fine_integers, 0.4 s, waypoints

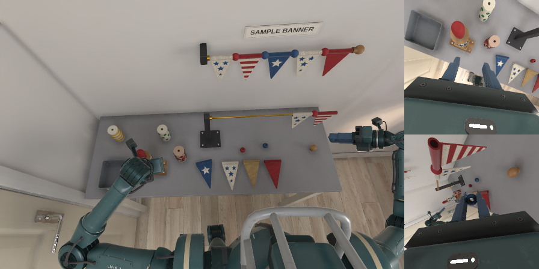R 473 -333 183, 29 79 -54, -14 -52 -84, 23. L 364 363 243, 35 6 -94, 19 -98 0, 52. Base. Camera 136 146 990, 42 4 -91, -2 -100 -5
47281,-33349,18291,-21220,3206,-2361,2286,36445,36272,24315,-30455,-2951,-5564,5189,0,0,0

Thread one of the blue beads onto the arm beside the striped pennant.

49885,-38035,21101,-18364,4234,-1547,0,36440,36270,24302,-30446,-2948,-5560,5189,-14,-9,0
